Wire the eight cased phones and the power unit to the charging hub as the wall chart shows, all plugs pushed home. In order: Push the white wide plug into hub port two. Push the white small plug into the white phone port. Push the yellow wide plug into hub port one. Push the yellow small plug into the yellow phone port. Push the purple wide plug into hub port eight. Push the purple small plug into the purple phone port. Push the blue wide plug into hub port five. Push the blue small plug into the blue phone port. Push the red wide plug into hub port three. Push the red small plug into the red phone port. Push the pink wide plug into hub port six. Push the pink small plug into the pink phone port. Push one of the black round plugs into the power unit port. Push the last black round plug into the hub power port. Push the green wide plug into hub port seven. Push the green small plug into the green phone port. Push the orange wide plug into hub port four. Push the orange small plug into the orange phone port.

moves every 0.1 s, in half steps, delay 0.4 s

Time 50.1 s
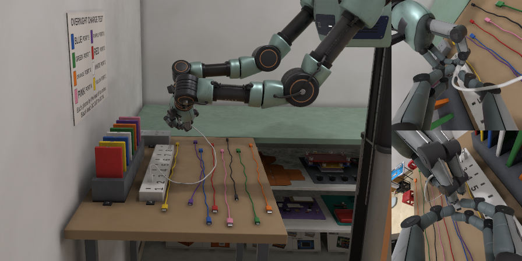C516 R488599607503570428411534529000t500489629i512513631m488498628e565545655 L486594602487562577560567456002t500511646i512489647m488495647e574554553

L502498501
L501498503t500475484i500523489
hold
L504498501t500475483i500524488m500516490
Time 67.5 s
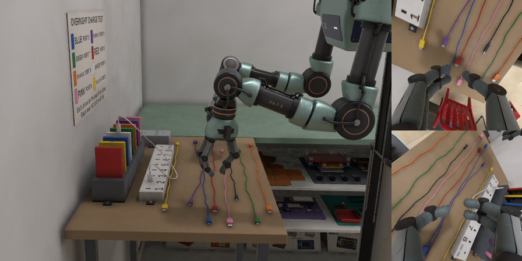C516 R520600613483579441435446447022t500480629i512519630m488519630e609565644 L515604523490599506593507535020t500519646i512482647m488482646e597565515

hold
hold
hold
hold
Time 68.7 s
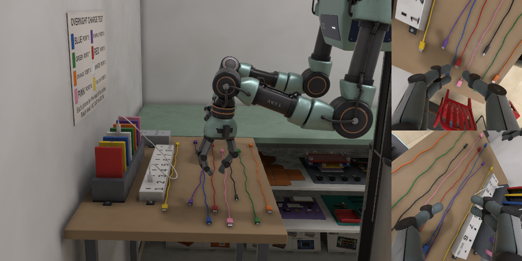C516 R520600613483579441435445447066t500458645i512541646m488541645e609565644 L514604523491599505593507535020t500519646i512482647m488482646e597565514

hold
Lt500503501i500497501m500497501
Lt500517505i500484504m500484505
Lt500534505i500465504m500468504
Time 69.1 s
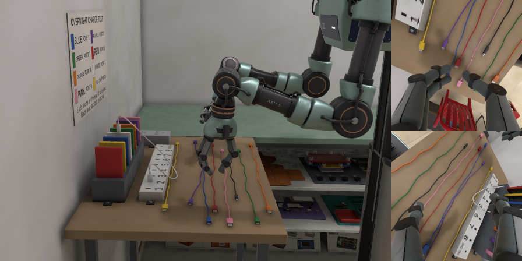C516 R520600614483578440435445447126t500426646i512572647m488572647e609565644 L514604524491599505593507535020t500519646i512482647m488482646e597565514

Lt500547500i500457500m500454500
Lt500537496i500460496m500463497
Lt500523495m500473495
Lt500512496
hold
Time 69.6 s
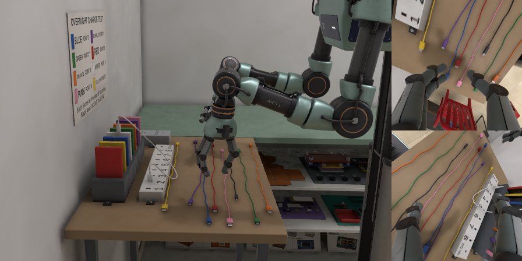C516 R520600613483579441435445447126t500425646i512574647m488574647e609565644 L514604524491599505593507535051t500535650i512466651m488467651e597565514

hold
R496496500t500508500i500491500m500491500 L494502500t500492500i500507500m500508500
R487492499498498499500t500512500i500488500m500488500 L484506498498500499500t500487500i500511499m500512500
R477490499496498499500i500490499m500489499 L473510498499500497500t500488500i500510500m500511500
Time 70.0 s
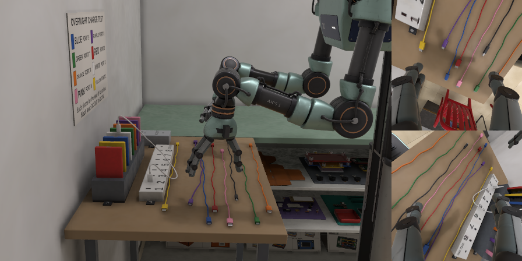C516 R520600613483579441435445447126t500425646i512574647m488574647e609565644 L514604523491599505593507535126t500573646i512428647m488428647e597565514

R470488501496498500500t500508499i500490499m500490499 L465512497499500497500t500491499i500510499m500510499
R468486500496498500500t500506500i500489500m500489500 L461514496497500497500t500494500i500511500m500510500
R470486499496498499500t500506499i500488500m500488500 L463514496497500497500t500494500i500511500m500511500
R470486499496498499500t500506500i500488500m500487500 L462514498499500497500t500494500i500511500m500512500
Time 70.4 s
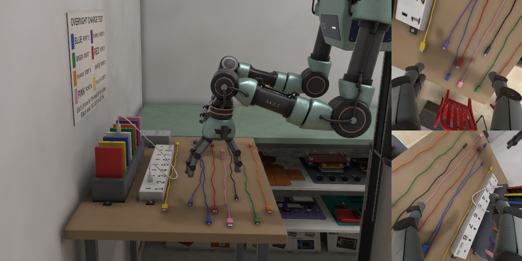C516 R519600613483578440435445447117t500432646i512566647m488566647e607565644 L513605523491599505594507535117t500568646i512434648m488434647e595565515

R470486499496498500500t500507500i500488500m500488500 L465512497499500497500t500493500i500511498m500511498
R468484500496498500500t500508500i500488500m500488500 L463512496499500497500t500493499i500511493m500511492
R468486500496498500500t500509500i500488500m500488500 L463514496499500497500t500492500i500512488m500512487
R470486501496496500500t500509500i500488500m500488500 L463514496496500499500t500492497i500512486m500512486
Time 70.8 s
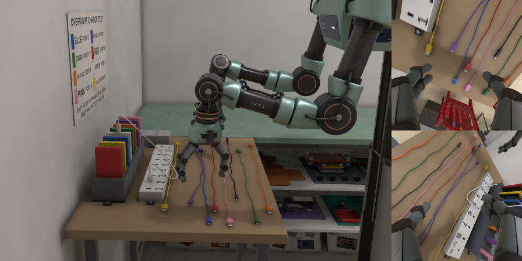C516 R511597613485576437436444448095t500441646i512553647m488553647e599564645 L504608523494600503594505535094t500558646i512447647m488447647e586563515

R470486501t500509500i500488500m500488500 L463514496496500499500t500491494i500511490m500511491
R470486501496498499500t500509500i500488500m500488500 L464514499499500497500t500491490i500510495m500510496
R470486499494498498500t500511500i500488500m500488500 L467514498499500497500t500487487i500509499m500506499
R470486499496498500500t500512500i500493500m500494500 L471518497t500489490i500505500m500505500
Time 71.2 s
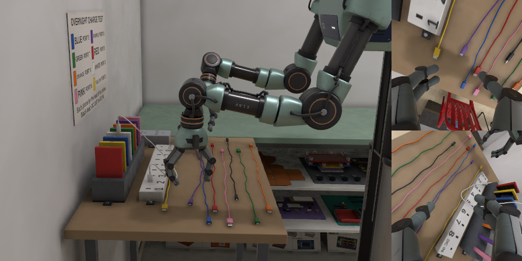C516 R504595613486574434437442448071t500450646i512539647m488538647e591562646 L496612522497600503594502535070t500549645i512462640m488463640e577560516

R470486499496498500500t500512500i500494500m500495500 L475522499498500499500t500492494i500505500m500505500
R470486499496498500500t500513500i500496500m500496500 L479522498t500495498i500504500m500505500
R472486500496498500500t500506500i500499500m500499500 L481520499500500500500t500495500
R477488499t500504499i500495499m500495499 L486518499t500495500
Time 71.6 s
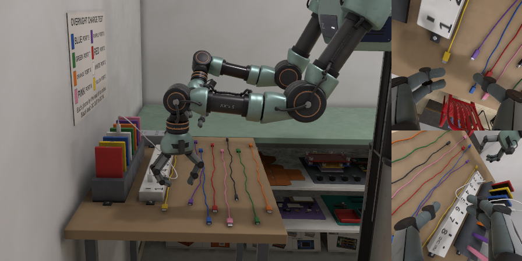C516 R497592614488572432437441449046t500462646i512525647m488524647e583558646 L488616522499600501594501535044t500536635i512475631m488475631e568555517

R483490500498498499500t500504500i500499500m500499500 L490512498i500501499m500501499
Rt500505498i500497499m500497499 L496504499t500493498i500504498m500504498
Rt500511497i500493498m500494498 Lt500499500i500501500m500501500
Rt500502500i500499500m500499500 Lt500496498i500504499m500504499
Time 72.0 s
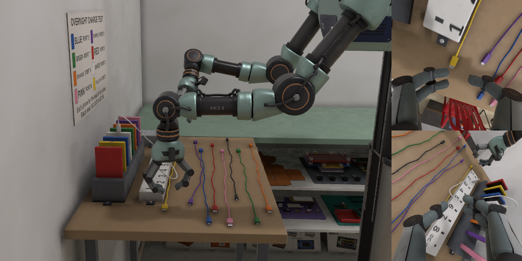C516 R490590613489570429438440450026t500476646i512519647m488519647e576554647 L482621521500600500594500535030t500527629i512480631m488480631e561551518

Rt500504499i500497499m500497499 Lt500499501i500499501m500499501
Rt500497502i500504501m500504501 Lt500499501m500498501
Ri500504501
hold
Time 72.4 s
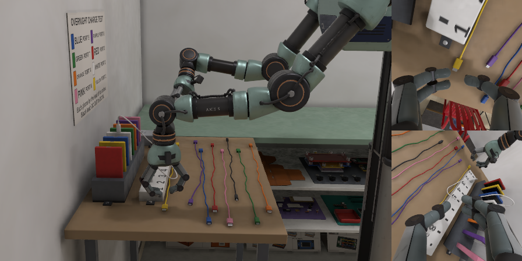C516 R488589613490569428438439450017t500482644i512516646m488516646e573553647 L480623521500600500594500535021t500521629i512482630m488482630e559550518

Li500499500
Rt500499500
hold
L502500501
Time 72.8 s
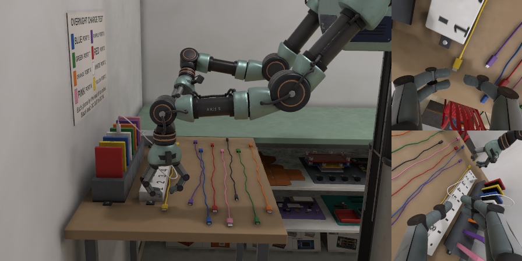C516 R488589613490569428438439450017t500482645i512516646m488516646e573553647 L480623521500600500594500535021t500520629i512482630m488481631e559550518

L502510501500502500500
L502520501
L502532501500504500500
L502540501500504500500
L503534499500504500500
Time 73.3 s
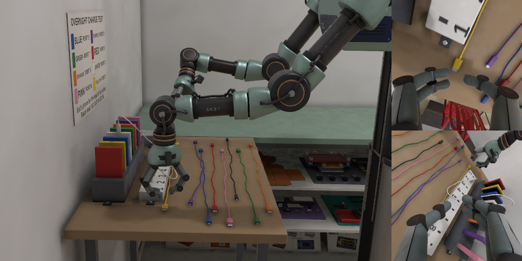C516 R488589613490569428438439450020t500481646i512518647m488518646e573553647 L480623521500600500594500534022t500520630i512481630m488481631e559550518

L503524499
L504516500
L504510501
hold
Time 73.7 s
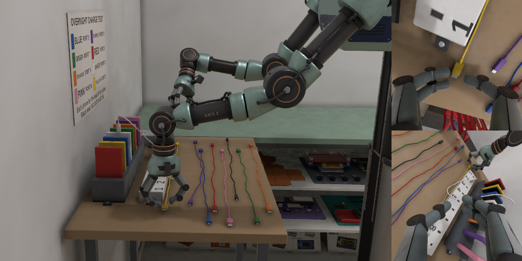C516 R488589613490569428438439450020t500481646i512518647m488518646e573553647 L480631521501600500595499532022t500520630i512481630m488481631e556547518

L503498499
hold
hold
hold
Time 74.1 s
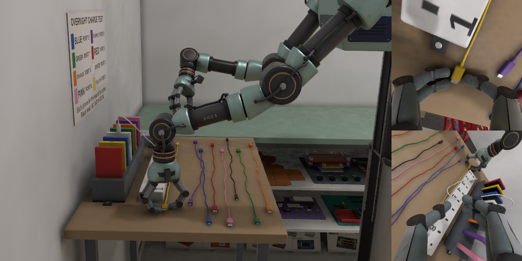C516 R488589613490569428438439450020t500481646i512518647m488518646e573553647 L480635521500600500595500531022t500520630i512481630m488481631e554545519

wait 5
L504498500
L504500500
hold
L504500500t500495500i500505500m500505500
hold
Li500505500m500505500
L503500499t500497500i500505500m500505500
Lt500502500i500505500m500500501
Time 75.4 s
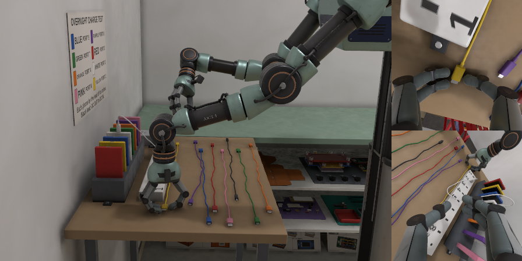C516 R488589613490569428438439450020t500481646i512518647m488518646e573553647 L480635521500600500595500531022t500520630i512481630m488481631e554545518

Lt500501500i500499500m500501500
Lt500498498i500501499m500502499
Lt500493496i500503497m500504497
L504498500t500491495i500506497m500506497
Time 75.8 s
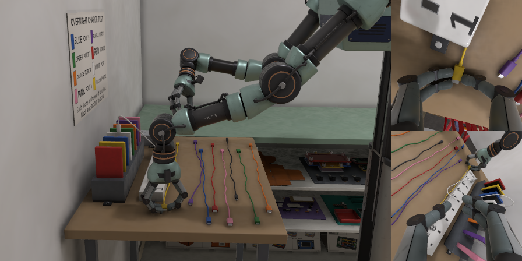C516 R488589614490569428438439450020t500481646i512518647m488518646e573553647 L480635521500600500595500531012t500516630i512487631m488486631e553545518

L504498500t500493497
Lt500492497i500507498m500506498
Lt500492496
Li500507497
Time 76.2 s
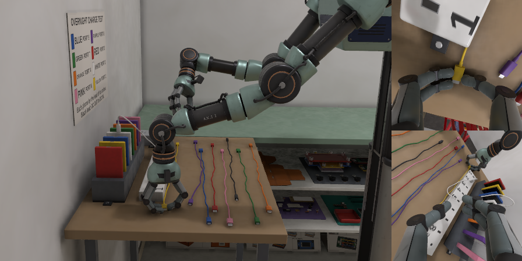C516 R488589613490569428438439450020t500481646i512518647m488518646e573553647 L480635521500600500595500531011t500515628i512487629m488487629e553545518

hold
hold
R498498495 L504494500
R493498491 L504488501
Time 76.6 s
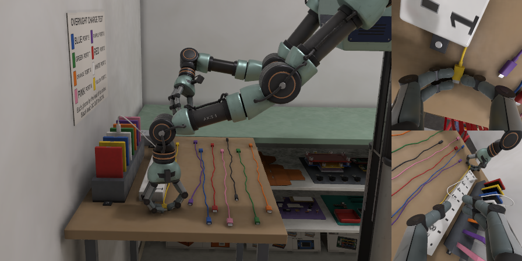C516 R488588613490569428438439450020t500481646i512518647m488518646e573553647 L480635521500600500595500531010t500515629i512488630m488488629e553545518

R491500486 L502478505
R488500482 L504468512
R486500480 L506454528
R486500480 L506442545
R486500482 L504440557506498500500
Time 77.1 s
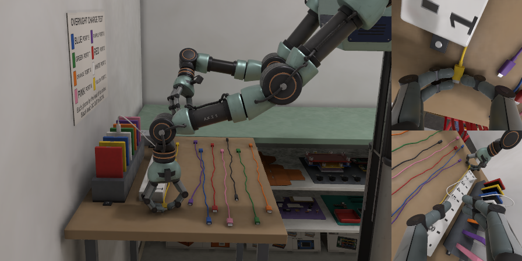C516 R487589613490569428438439450020t500481646i512518647m488518646e572552646 L480634521500600500595500531010t500515629i512488630m488488630e554546518

R487500484 L505448564514498497500
R486500482 L503456574525498497500
R486500480 L504464579532498495500
R486500480 L506466579534498494500
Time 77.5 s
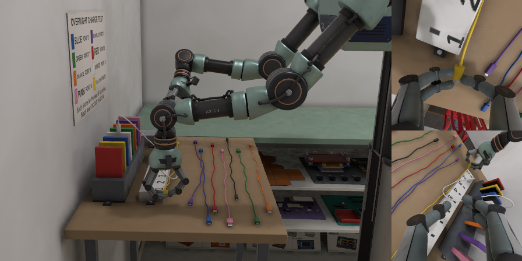C516 R483589608490569428438439450020t500481646i512518647m488518646e569550643 L481625527500600500595500531010t500515629i512488630m488488630e559549521

R485500479 L504464583536498495500
R486500480 L504466583536498495500
R486500480 L506466584536498495500
R488500482 L507468580536498497500
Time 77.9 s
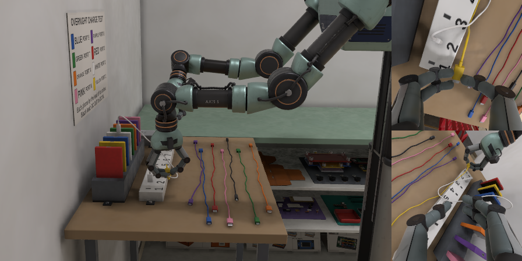C516 R480590605491569428438439450020t500481646i512518647m488518646e565548640 L481616543502599516594493532010t500515629i512487630m488488630e559549525

R486500482 L505466581536498497500
R486500480 L506466584536498495500
R486500480 L506468579534498494500
R491500486 L505476564529498496500
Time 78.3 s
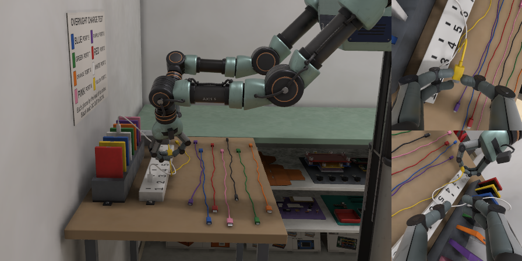C516 R476591600491569428438439450020t500481646i512518647m488518646e561545638 L482609562506591542593480530010t500515629i512487630m488488630e558548528

R494498489 L505480547522498498500
L504488523
hold
hold
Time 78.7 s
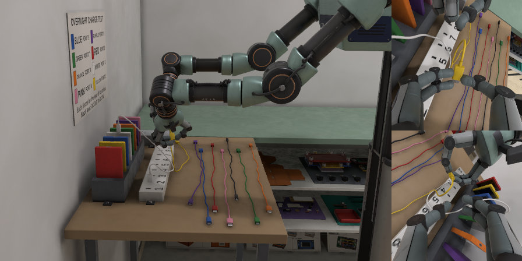C516 R472591596491569428438439450020t500481646i512518647m488518646e558541636 L483602580508577564592469525010t500515629i512487630m488488630e557546531

hold
hold
hold
hold
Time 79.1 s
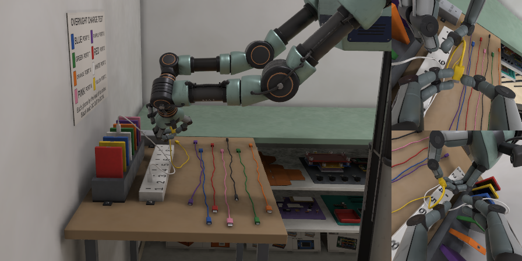C516 R471591595490569428438439450020t500481646i512518647m488518646e556540635 L483599587509570571591466522010t500515629i512487630m488488630e556546532

R509498499
R518500498499498497500 Li500508496m500505499
R527502496496498494500
R533502493494498493500
R533504493494496493500
R528504494493498495500
